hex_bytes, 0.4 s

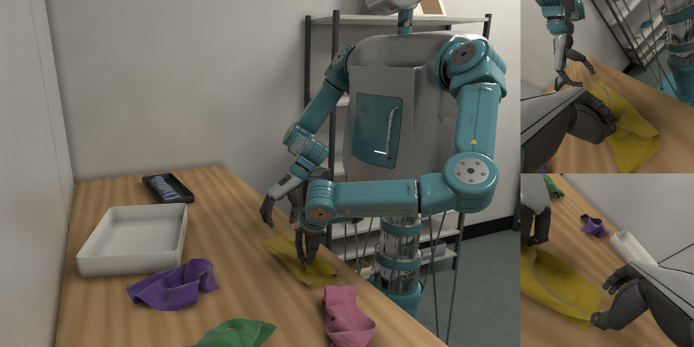R 53 465 1077, 0 100 0, -96 0 -28, 48, tips 14 16 124, 21 78 125, 4 78 126. L 110 492 894, 0 100 0, 28 0 -96, 0, tips 16 -43 122, 24 -55 125, 5 -54 124. Base. Camera 532, -1 29 96, 100 2 0

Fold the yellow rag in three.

8008008008008008007FA8008008008008008008008008007208148BB8137F6773FFF800800800800800800800800800800800800
